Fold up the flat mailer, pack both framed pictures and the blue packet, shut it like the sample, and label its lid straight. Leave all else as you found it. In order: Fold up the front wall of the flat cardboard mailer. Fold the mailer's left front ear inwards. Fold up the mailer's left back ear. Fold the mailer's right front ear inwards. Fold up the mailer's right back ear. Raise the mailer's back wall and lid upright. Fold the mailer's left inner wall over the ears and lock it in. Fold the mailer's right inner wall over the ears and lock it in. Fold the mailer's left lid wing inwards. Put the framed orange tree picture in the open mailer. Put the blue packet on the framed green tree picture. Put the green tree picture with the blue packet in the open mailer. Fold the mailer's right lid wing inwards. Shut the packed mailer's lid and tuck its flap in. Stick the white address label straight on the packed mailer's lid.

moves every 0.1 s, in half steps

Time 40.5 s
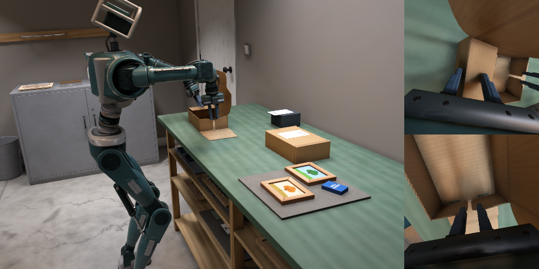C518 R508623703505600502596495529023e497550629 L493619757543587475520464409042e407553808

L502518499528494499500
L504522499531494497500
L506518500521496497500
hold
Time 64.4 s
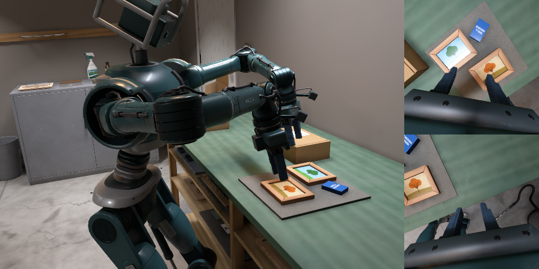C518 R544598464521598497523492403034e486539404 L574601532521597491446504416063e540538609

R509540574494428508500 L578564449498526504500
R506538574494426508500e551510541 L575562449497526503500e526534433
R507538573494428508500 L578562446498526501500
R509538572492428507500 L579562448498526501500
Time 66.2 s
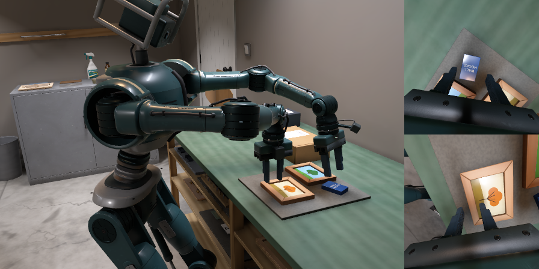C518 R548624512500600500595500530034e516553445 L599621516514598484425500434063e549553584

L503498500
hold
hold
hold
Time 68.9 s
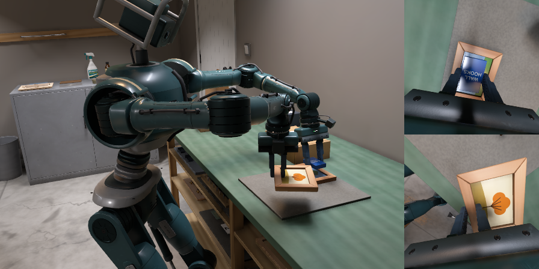C518 R548611491501600500598500481019e509545429 L590624546508598480406500465044e541554611

R499484413498538501500
R500490445498524501500 L498502501
hold
R500500500
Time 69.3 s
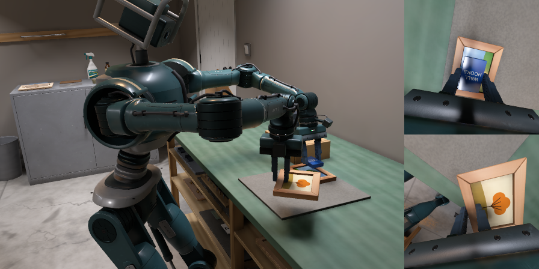C518 R547609481500600500594500467019e504544420 L590624547507598480406500467044e540554614

hold
hold
hold
L501514502e505496493
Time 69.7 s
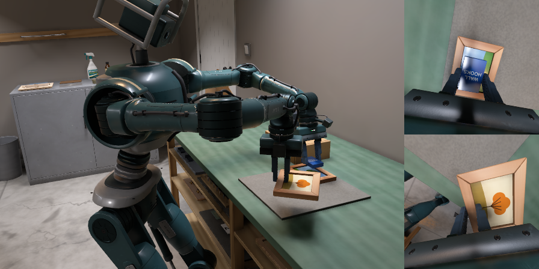C518 R548610481500600500594500467019e504544421 L590624547507598480406500467044e540554614

L501530502e503504495
Re499496498 L501534502
L501532502500500500510
L501520502
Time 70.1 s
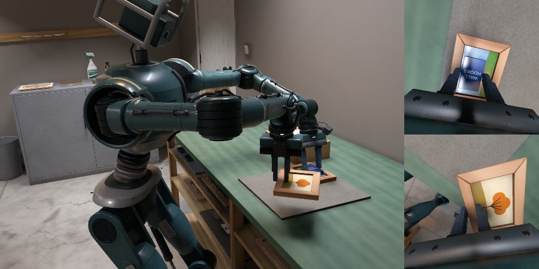C518 R547610481500600500595500467019e504544421 L590631547507598480406500467053e540555612

hold
L500504500
L500502500
L500500500
L500492500
L500468500
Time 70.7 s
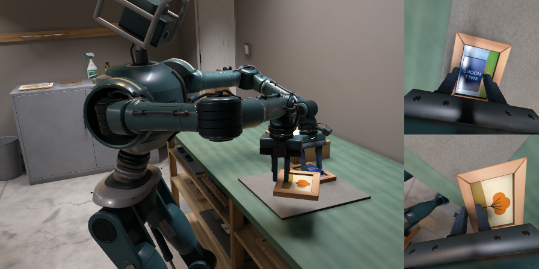C518 R548610481500600500595500467019e504544421 L590631547507598480406500467054e540555612

L496448498501500502480
L472464492511500504500
R500498500 L449494483522500507500
L439508478526500509500
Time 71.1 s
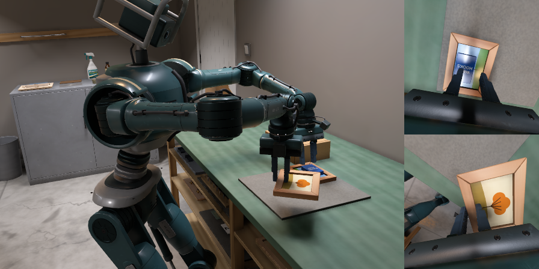C518 R548610481500600500595500467019e504544421 L584624545504599488406500467034e541552611

L443508480525500508500
L463504487515500505500
hold
hold
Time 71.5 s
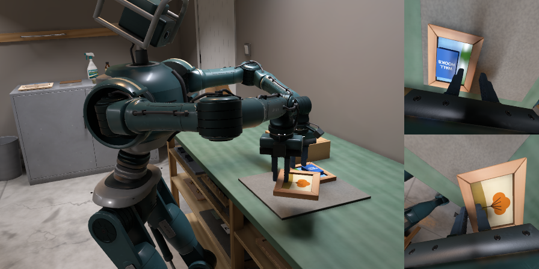C518 R548609481500600500595500467019e504544421 L576625542500600500406500467034e543551606

hold
L500520500
L498538501
L498540501
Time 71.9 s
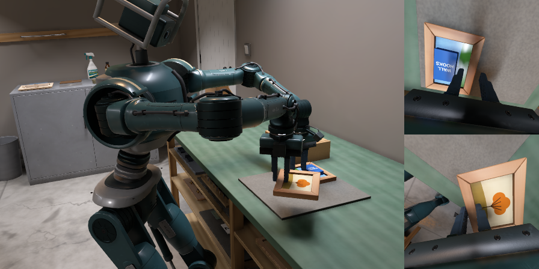C518 R548609481500600500595500467019e504544421 L576630542500600500406500467034e544553606

L500530500500500500466
hold
hold
hold
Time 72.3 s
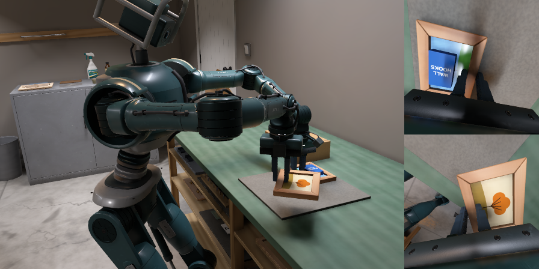C518 R548610481500600500595500467019e504544421 L576633542500600500406500467020e544555605

L500500500
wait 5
L500496500
L500478500
L500456500500504500500
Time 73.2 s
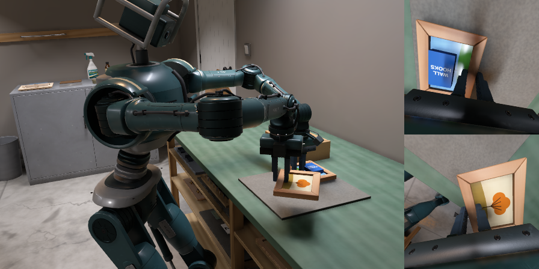C518 R548610481500600500595500467019e504544421 L576631542499600500406499467019e544554605

L496432498500518500500e495464510
L486418499502534499500
L464426494502544499500
L441444490500546500500
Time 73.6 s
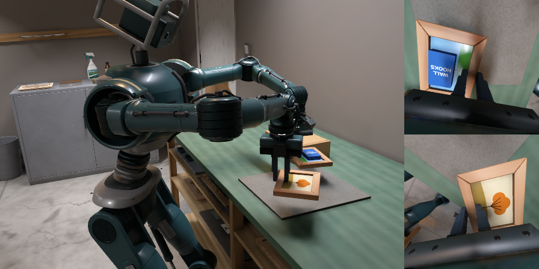C518 R548609481500600500595500467019e504544421 L571615541500600500400500493019e542547608

L426464487500544500500
L417476487500544500500
L413482485500544500500e495482507
L420484487500540500500
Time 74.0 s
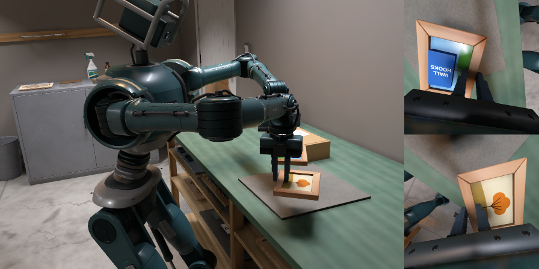C518 R548609481500600500595500467019e504544421 L555610539500600500403500522019e541543611

L450492490500524500500
hold
L500500500
L501498502500500500500
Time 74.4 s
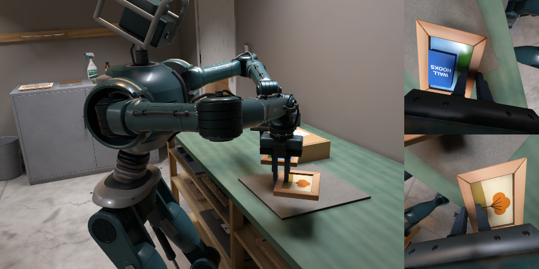C518 R548610481500600500595500467019e504544421 L549609537500600500406500533019e541542610

L500498500
hold
B498503502
B494509505
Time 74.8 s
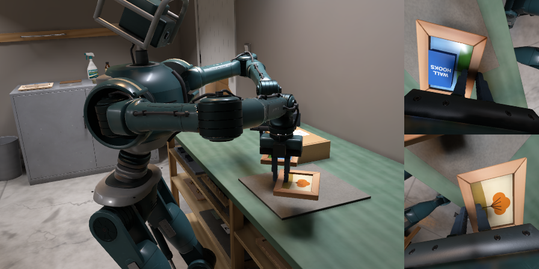C518 R548610483500600500595500468019e504544421 L549609538500600500405500533019e540542611

B490516509
B486521512
B482526515
B479530517
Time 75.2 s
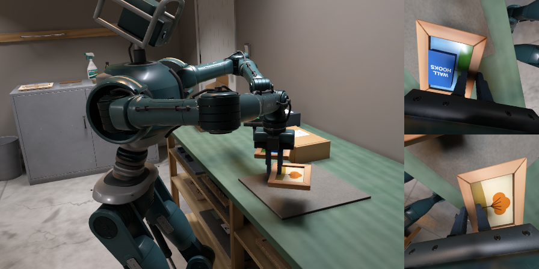C518 R545610498500600500596500471019e504544433 L544609554500600500404500529019e534542624

B478533519
B477534520
B477534520
B477533519
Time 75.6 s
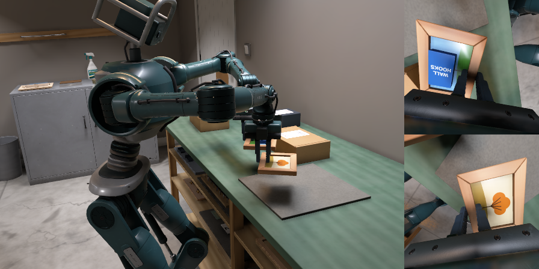C518 R540610521500600500597500477019e504544454 L536609577500600500403500523019e522542646

B479531518
B482527516
B485522513
R500500497502500499500 B488517510
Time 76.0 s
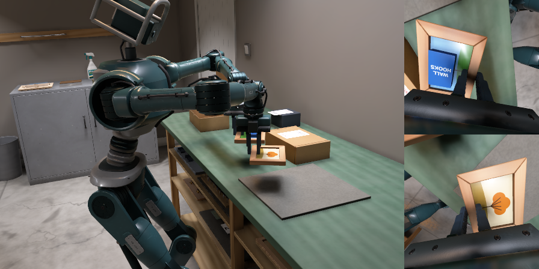C518 R536610538500600500598500482019e502544470 L529609594500600500402500519019e511542663

B493510507
B497505503
B498503502
R502500499 B497507504
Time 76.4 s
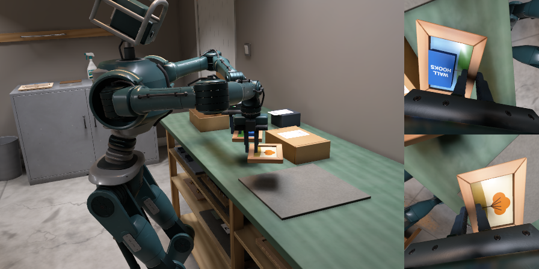C518 R535610542500600500599500483019e501544474 L527609597500600500402500517019e508542668

B494514507
B490521510
B488525513
B486529515
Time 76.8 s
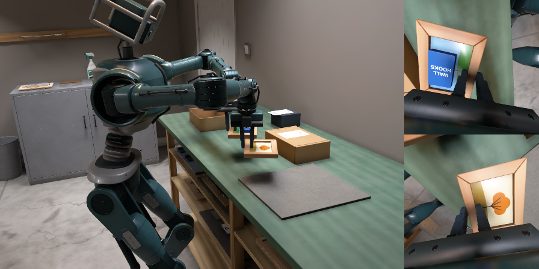C518 R532610555500600500599500486019e501544485 L523609610500600500401500514019e502542678

B484532516
B483534517
B483535518
B484535518
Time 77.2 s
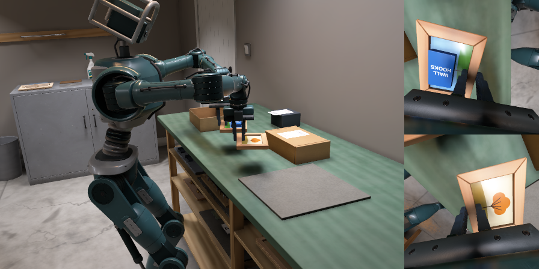C518 R527610577500600500600500491019e500544504 L514609631500600500400500509019e490542697

B485533517
B485530516
B487527514
B489523512
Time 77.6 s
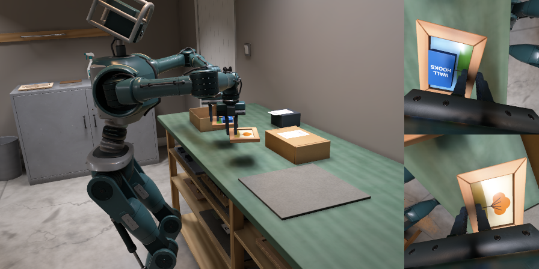C518 R522609593500600500600500496019e498544522 L507609647500600500400500505019e479542715

B492517509
B494511506
B497505503
B499503502
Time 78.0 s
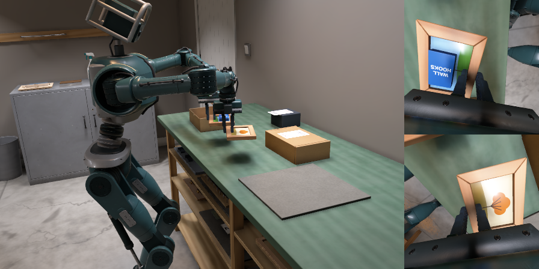C518 R519609601500600500600500498019e496544529 L503609654500600500400500503019e474542721

B499506503
B497513506
B495519509
B493524512
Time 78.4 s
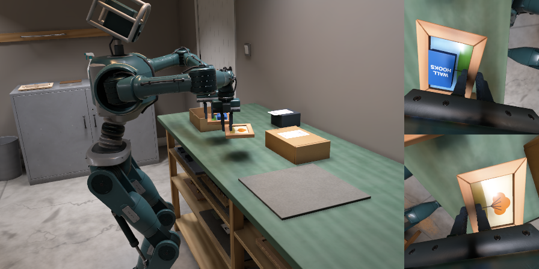C518 R518610609500600500600500500019e496544535 L501609662500600500400500500019e471542727

B491528514
B490531515
B490533516
B490535517
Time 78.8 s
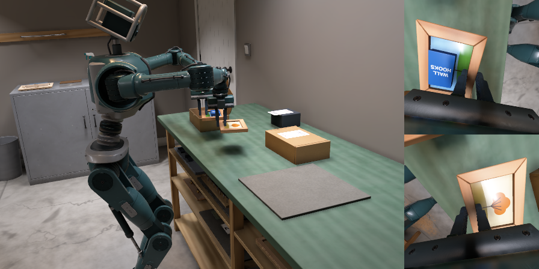C518 R513610628500600500600500505019e495544553 L493609680500600500400500496019e460542743

B489535518
B489534518
B490533517
B491530515
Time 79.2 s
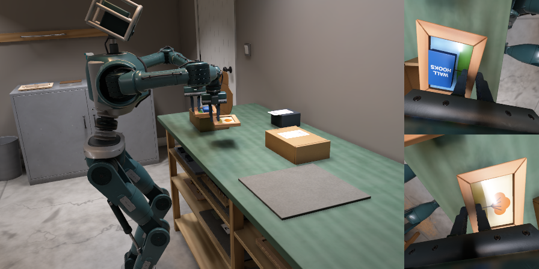C518 R506609648500600500600500510019e492544572 L484609699500600500400500490019e448542760

B492526513
B494522511
B495517508
B497511505
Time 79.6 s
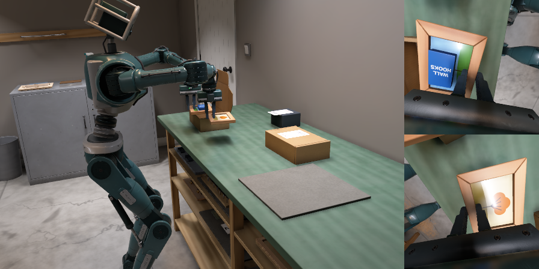C518 R502610660500600500599500513019e490544585 L478609710500600500401500487019e439542771

B499505503
B500503502
B499506503
B498512505
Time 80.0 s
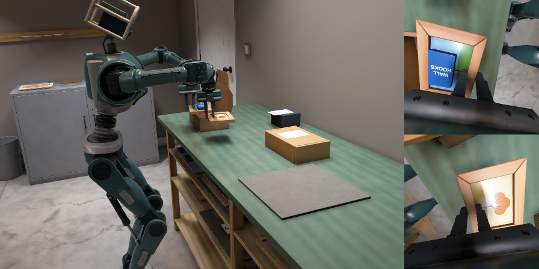C518 R501610663500600500599500514019e490544588 L477609713500600500401500487019e437542774

B497518508
B497524511
B496528513
B496531514
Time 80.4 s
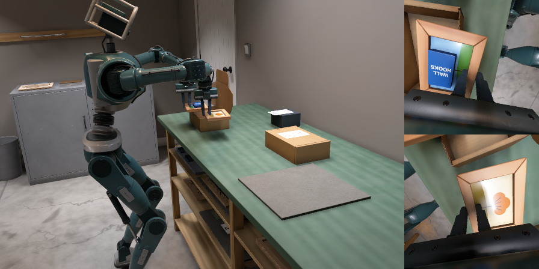C518 R497610677500600500599500517019e489544600 L471609726500600500401500483019e430542785

B495533515
B495535516
B495536517
B495535517
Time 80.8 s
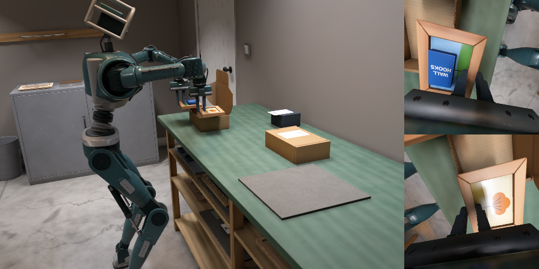C518 R491610694500600500598500521019e486544619 L463609743500600500402500479019e418542801

B495533516
B496531514
B497528513
B497524511
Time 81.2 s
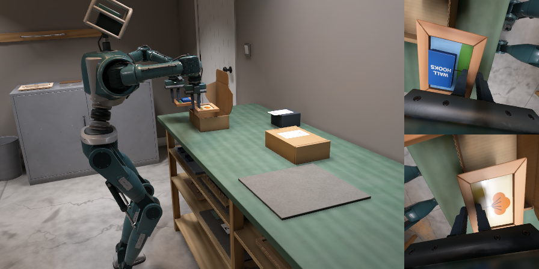C518 R484610714500600500597500526019e483544637 L454609761500600500403500474019e407542815

B497519509
B498514506
B499508504
hold
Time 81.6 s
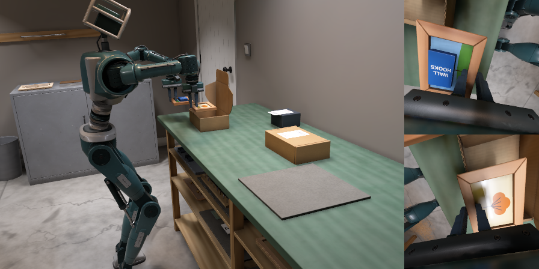C518 R481610720500600500596500528019e481544645 L450609767500600500404500472019e401542821

hold
R523498520500502500500
R544502539
R544520542500504500500
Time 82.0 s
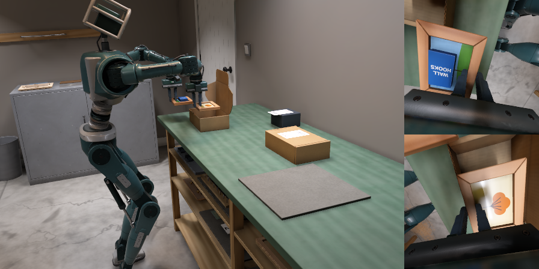C518 R486610724500600500596500527019e481545649 L450609766500600500404500473019e401542821

R533540529
R517560514
R507574505
R501580502e499538511
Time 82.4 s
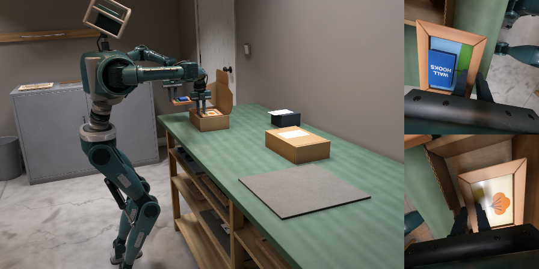C518 R490622728500600500597500526019e481553655 L450609766500600500404500473019e401542821

R500576500e498532510
R499556498
R499534498
R500516500
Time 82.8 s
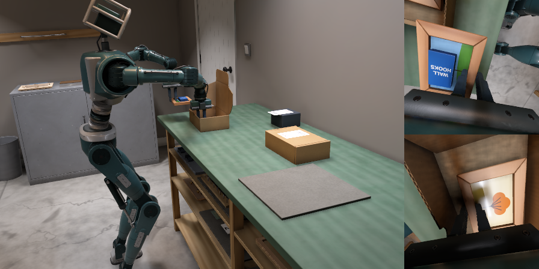C518 R490635728500600500597500526020e480558656 L450609766500600500404500473019e401542821

hold
hold
R500502500
R500506500
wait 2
R500506500500500500510
R500506500500500500507
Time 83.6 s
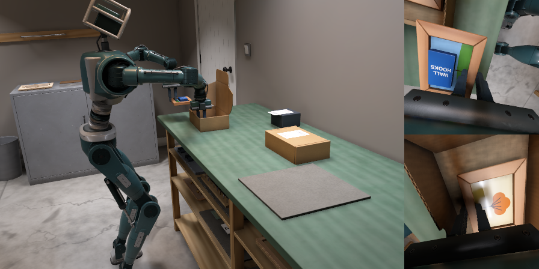C518 R490635728500600500597500526024e480559656 L450609766500600500404500473019e401542821

hold
hold
hold
hold
R499498498
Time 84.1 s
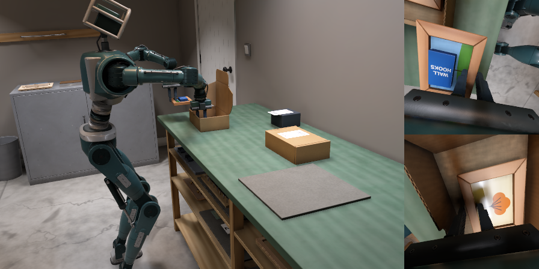C518 R490635728500600500597500526027e480559656 L450609766500600500404500473019e401542821

R499472498
R500440500
R500426500
R502426499e502458493 L502498493e501500502
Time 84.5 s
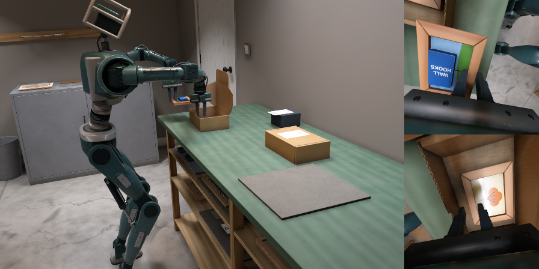C518 R490623728500600500597500525026e481554655 L450609766500600500404500472019e401542821

R502430493e501458489 L510500460e534498478
R506434482e500462479 L520500422e566496457
R513454460501506502500 L524498403e578494441
R520474443501518502500 L525498400499502498500e574496436
